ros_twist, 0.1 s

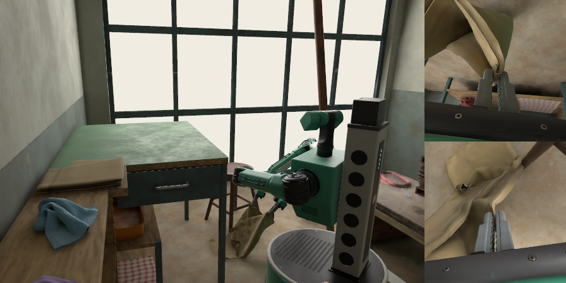R 583 -240 289, 25 32 -91, 63 -77 -10, 4. L 391 -142 334, 51 28 -81, -55 83 -5, 8. Base. Camera -441 1444 1225, 62 -75 -25, -77 -64 1

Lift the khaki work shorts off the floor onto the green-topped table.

right_twist: {linear: {x: -0.001, y: -0.007, z: 0.084}, angular: {x: 0.00, y: 0.00, z: 0.00}}
right_gripper: {position: 0.006}
left_twist: {linear: {x: 0.004, y: -0.006, z: 0.081}, angular: {x: 0.00, y: 0.00, z: 0.00}}
left_gripper: {position: 0.004}
cmd_vel: {linear: {x: 0.001, y: 0.001}, angular: {z: 0.01}}
